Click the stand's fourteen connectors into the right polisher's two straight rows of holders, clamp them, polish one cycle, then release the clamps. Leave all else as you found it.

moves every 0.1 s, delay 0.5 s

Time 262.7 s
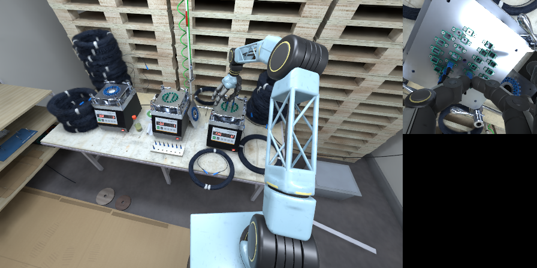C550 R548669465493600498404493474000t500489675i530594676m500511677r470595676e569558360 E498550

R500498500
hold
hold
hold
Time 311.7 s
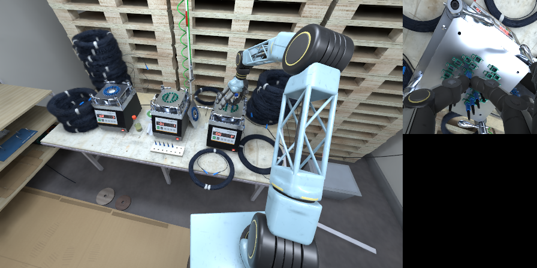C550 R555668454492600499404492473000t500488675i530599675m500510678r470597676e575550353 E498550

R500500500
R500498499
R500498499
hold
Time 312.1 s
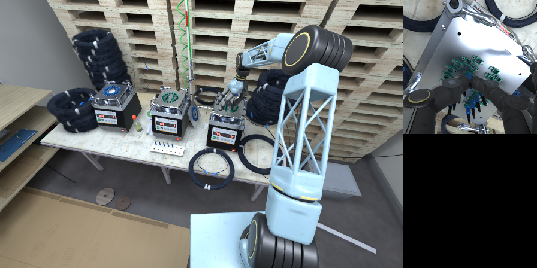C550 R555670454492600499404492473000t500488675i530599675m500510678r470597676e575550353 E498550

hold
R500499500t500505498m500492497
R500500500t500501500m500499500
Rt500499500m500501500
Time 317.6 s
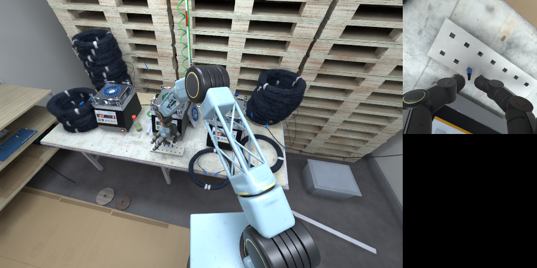C550 R451729422500600500406500467014t500480676i530622660m500517679r470624657e507578363 E498550

hold
Rt500502500i500503497m500497499
Rt500505500m500494499
Rt500505500
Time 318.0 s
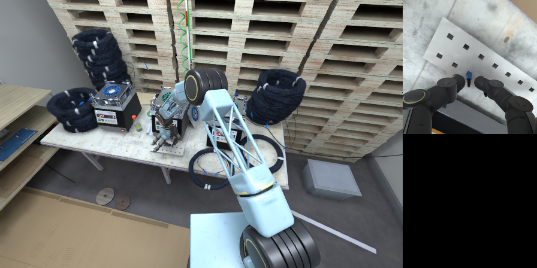C550 R451733422500600500406500467014t500480676i530622660m500517679r470624657e506581364 E498550

Rt500505500m500495500
Rt500505500m500496500
Rt500505500m500496500
Rt500502499i500503497m500496498r500499501
Rt500506497i500500499m500489495r500494505
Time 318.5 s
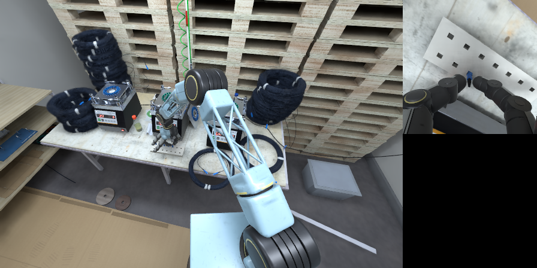C550 R451733422500600500406500467007t500483676i530621660m500513678r470624657e506581364 E498550

Rt500510495i500496503m500483492r500493506
Rt500510495i500494505r500492506
Rt500511495i500495504m500483492r500492506
Ri500496502r500492506
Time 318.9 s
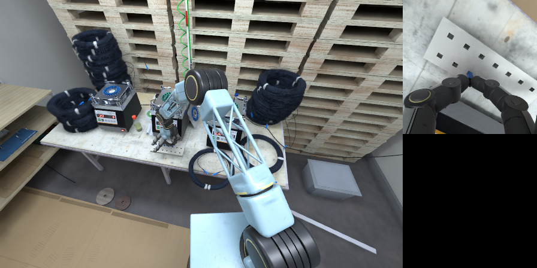C550 R451733422500600500406500467001t500487676i530621660m500511679r470624657e506581364 E498550

Ri500497502r500492505
Ri500497502r500492505
Ri500494504r500492505
Ri500496503r500492505
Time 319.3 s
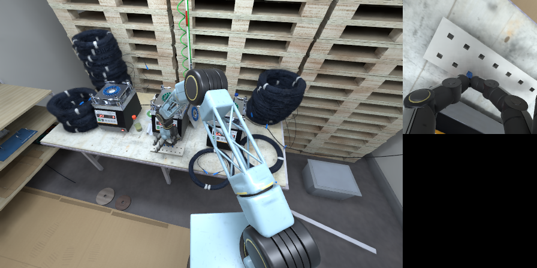C550 R451733422500600500406500467000t500488675i530613667m500510678r470616663e506581364 E498550

R500499500i500498501r500492504
R500495500
R501487500i500501499r500495502
R501478500i500498501r500496502
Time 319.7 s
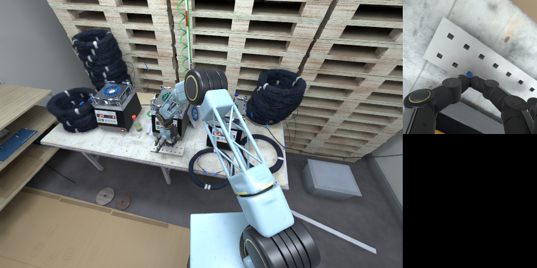C550 R451733422500600500406500467000t500488675i530609670m500510678r470607670e506581364 E498550

R500470500
R499467499i500497502
R500474499
R500487500
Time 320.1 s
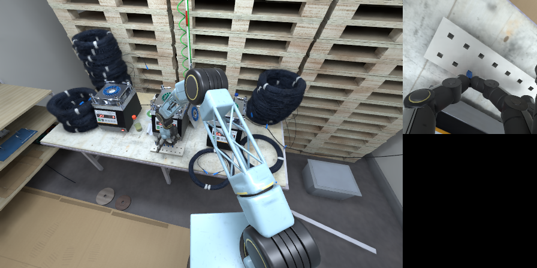C550 R451731422500600500406500467000t500488675i530605672m500510678r470598675e506580364 E498550

hold
Ri500501499
hold
R502499499i500500499
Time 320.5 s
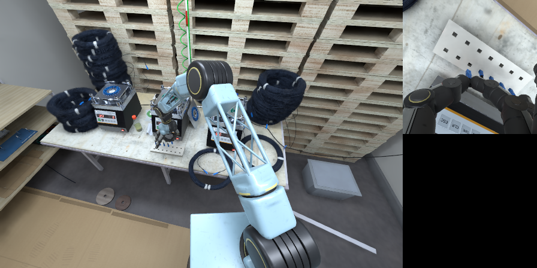C550 R451719422500600500406500467000t500488675i530603673m500510678r470594677e509573361 E498550

R506493499i500498501
R513484498i500496502
R522473497501501501500i500495502
R529465496501501502500
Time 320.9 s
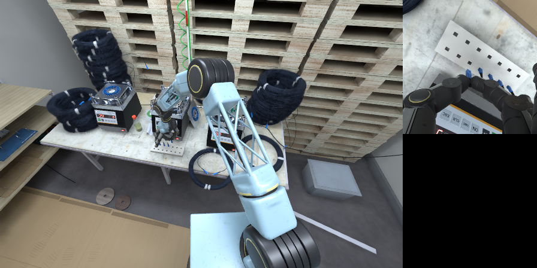C550 R451718422500600500406500467000t500488675i530602674m500510678r470594677e510571360 E498550

R533459496502501502500i500497501
R535457495502501502500i500497501
R535456495502501502500
R535456495502500502500
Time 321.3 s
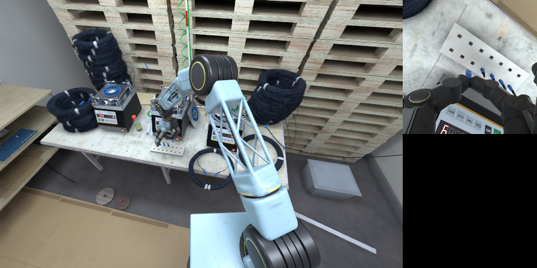C550 R454713421500600500406500467000t500488675i530600674m500510678r470594677e511568359 E498550

R535456495502500502500
R535456495502501502500
R536456495502501503500
R537457497502501503500
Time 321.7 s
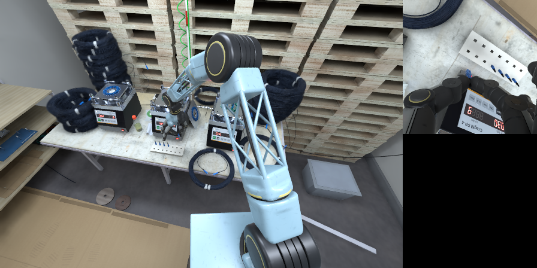C550 R467697419497600504405498468000t500488675i530595676m500510678r470594677e523552353 E498550

R538459499502501503500
R540461503503501503500
R543466509503501503500
R546471515503501503500
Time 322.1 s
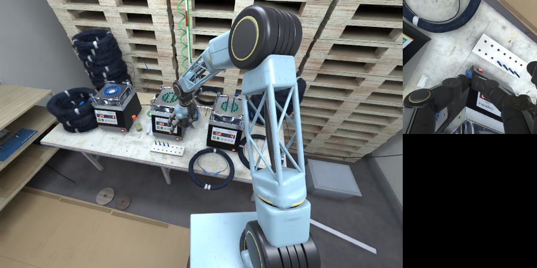C550 R481678417494599508405496469000t500488675i530594676m500510678r470594677e536538342 E498550

R547480522502501502500
R547488527502501502500
R546495532503501503500
R545500535503501503500
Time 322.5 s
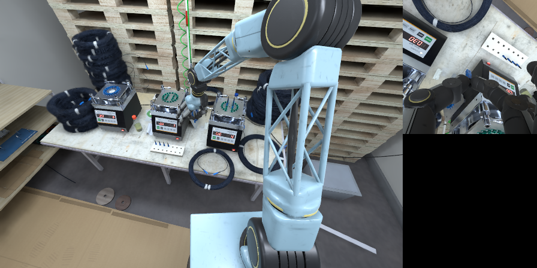C550 R497661418489599513405493470000t500488675i530594676m500510678r470594677e549526329 E498550

R544504537503501503500
R543507537503501502500
R542512536503501502500
R540517534503501502500
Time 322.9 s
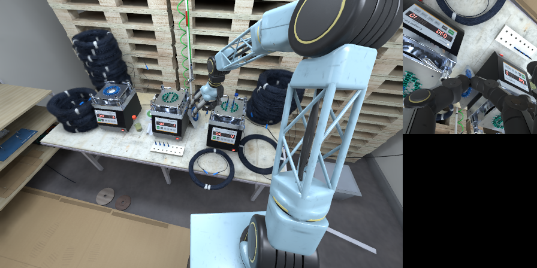C550 R515653427486598517405491471000t500488675i530594676m500510678r470594677e560524325 E498550

R534520529503501502500
R526519522
R516513513
R508509507
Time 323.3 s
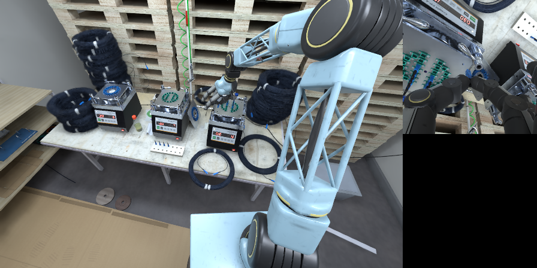C550 R533655441483596520405489472000t500488675i530594676m500510678r470594677e570529330 E498550

R504504503
R502502500501500500500
hold
hold
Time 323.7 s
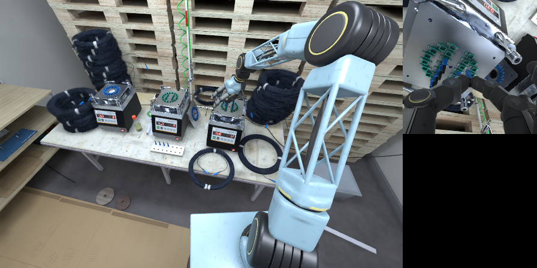C550 R546662452480595523405487472000t500488675i530594676m500510678r470594677e578537338 E498550

hold
hold
hold
R500504500500499501500
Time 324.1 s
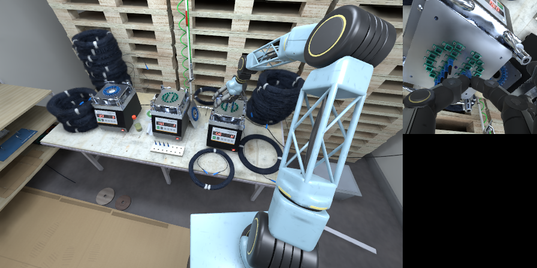C550 R547663453480595524405487472000t500488675i530594676m500510678r470594677e580539340 E498550

R500507500501498502500
R501507500
R501504498
hold
R501501497
R502502497
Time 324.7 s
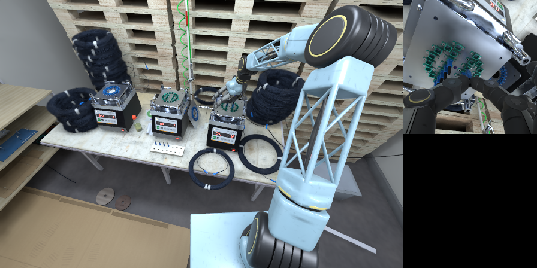C550 R547663453480595524405487471000t500488675i530594676m500510678r470594677e581539340 E498550

R502502497499500500500
R500501501495500498500
R498501505491500495500
R495501508488500493500
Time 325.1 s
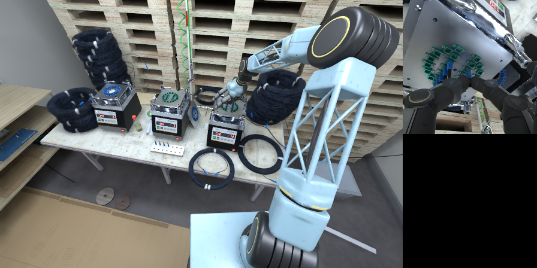C550 R548665453478595524406486470000t500488675i530594676m500510678r470594677e582539340 E498550

R495501509487500493500
R495502509487500493500
R496503509488500493500
R496502506492500495500
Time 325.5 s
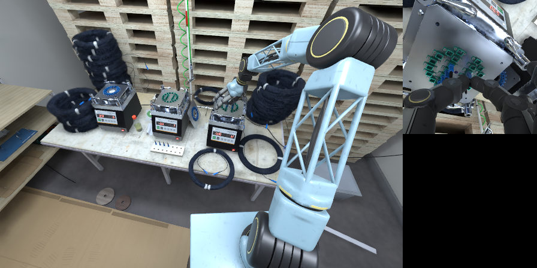C550 R548665452479595522405486470000t500488675i530594676m500510678r470594677e582540341 E498550

hold
hold
hold
hold
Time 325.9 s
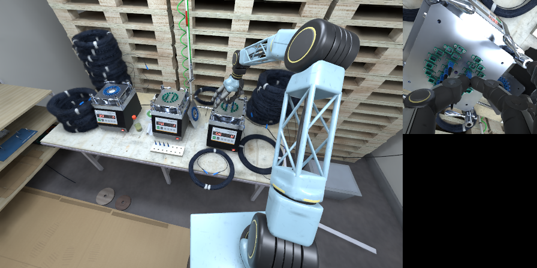C550 R546665455489599503404490472000t500488675i530594676m500510678r470594677e574546349 E498550

hold
R500505500
R500509500
R500511500
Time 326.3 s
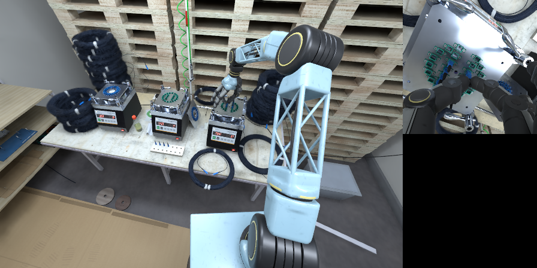C550 R546665456492600498404492473000t500488675i530594676m500510678r470594677e571550354 E498550

R500511500
R500513500
R500514500
Rt500509497m500482492
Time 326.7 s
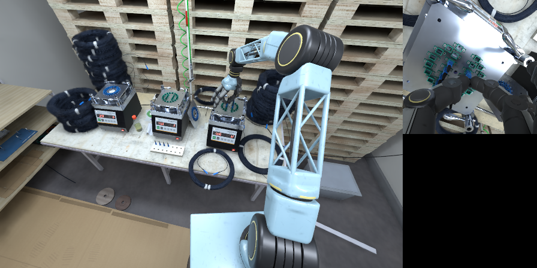C550 R546666456492600498404492473000t500488675i530594676m500510678r470594677e571550354 E498550

hold
R500504500
R500502500
R500500500
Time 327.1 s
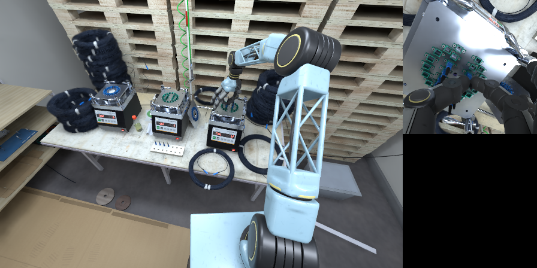C550 R546669457492600499404492473000t500489675i530594676m500510677r470594677e571552355 E498550

R500498500
hold
hold
hold
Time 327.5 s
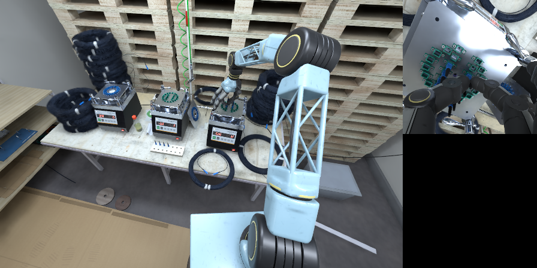C550 R546669457492600498404492473000t500488675i530594676m500510677r470594677e571552355 E498550

Rt500505498m500491496
R500500500t500501500m500499500
Rt500499500m500501500
hold
Rt500499499m500500499
Rt500499499m500501499
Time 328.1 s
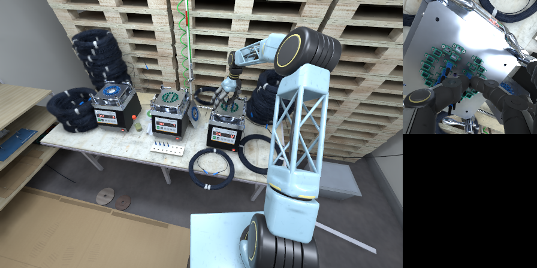C550 R546669456492600498404492473000t500487676i530594676m500511678r470594677e571552355 E498550

Rt500495500i500502499m500505500r500502499
Rt500495500i500515492m500505500r500516492
Ri500520489r500517491
R501497499i500517490r500516490
R501490499i500514490r500513491
R497480497i500511491r500513490
R491471493i500508493r500509492
R481473484i500505496
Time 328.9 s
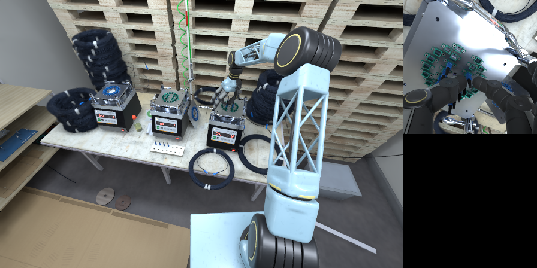C550 R546669457492600498404492473010t500483676i530599674m500515678r470599675e571552355 E498550

R468483473r500504496
R458494464499500499500r500503497
R454498461r500503497
R454499461500499499500
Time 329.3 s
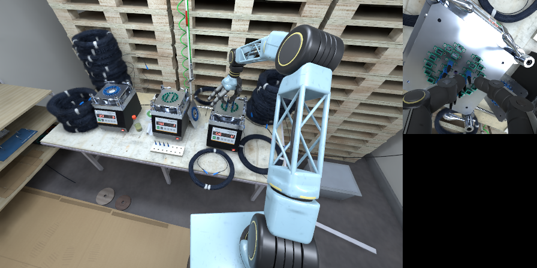C550 R546666456492600499404492473013t500481676i530618662m500517678r470618663e571550353 E498550

R455499462500499499500r500503497
R454501463500499499500r500507494
R453505465r500507494
R452512468500499499500r500505496
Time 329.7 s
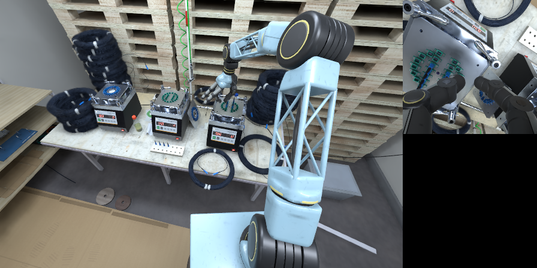C550 R534657447492600499404492473013t500481676i530625657m500517678r470620661e566541346 E498550

R452518473500499499500r500503497
R451526478499499499500
R453532485500499499500
R456538492500499499500r500503497
